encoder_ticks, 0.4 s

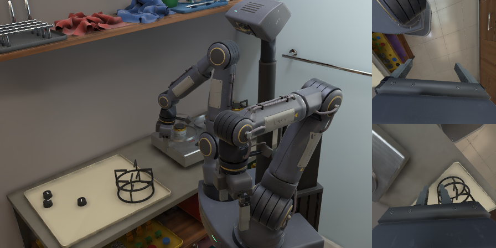R joints 68 -18 18 132 -6 43 -25, 214 -402 973, 12 -6 -99, 39 92 -1, 28. L joints 38 -31 21 108 -8 94 -20, 217 307 1168, 0 0 -100, 0 100 0, 110. Torso joints 510. Base. Camera 531 1015 1781, -25 -86 -44, -95 30 -5
2827,1840,2251,3555,1984,2532,1760,28,2478,1700,2291,3280,1954,3117,1824,110,510,0,0,2048

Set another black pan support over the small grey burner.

2814,1936,2459,3524,1882,2522,2015,28,2478,1700,2291,3280,1954,3117,1824,110,510,0,0,2048
